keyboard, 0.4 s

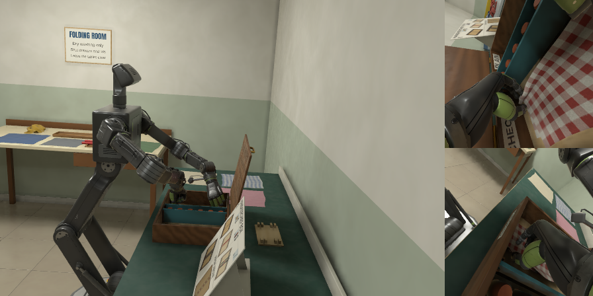R -190 740 1789, 1 100 0, 1 0 100, 10, tips 15 29 124, 15 65 126, 6 44 74, -10 40 66, -21 39 60. L 27 738 1794, 43 90 0, 1 0 100, 20, tips 15 -29 124, 23 -64 126, 6 -64 126, -10 -41 66, -22 -39 59. Base. Camera 777, 1 23 97, 100 -6 0

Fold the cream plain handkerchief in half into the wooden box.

R> r8 w2 L> r8 w1
